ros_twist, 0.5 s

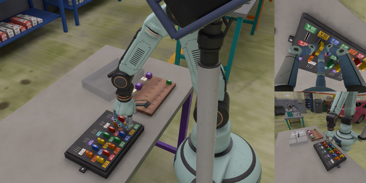R 295 77 72, -1 0 -100, 0 100 0, 3, tips 0 -12 145, 5 6 143, -5 6 143. Base. Camera -170 766 904, 40 -68 -62, -86 -51 0

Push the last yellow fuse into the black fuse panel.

twist: {linear: {x: 0.000, y: -0.001, z: -0.041}, angular: {x: 0.00, y: 0.00, z: 0.00}}
gripper: {position: 0.046}
thumb: {thumb_x: 0.000, thumb_y: 0.000, thumb_z: 0.000}
index: {index_x: 0.000, index_y: 0.000, index_z: 0.000}
middle: {middle_x: 0.000, middle_y: 0.000, middle_z: 0.000}
cmd_vel: {linear: {x: 0.000, y: 0.000}, angular: {z: 0.000}}
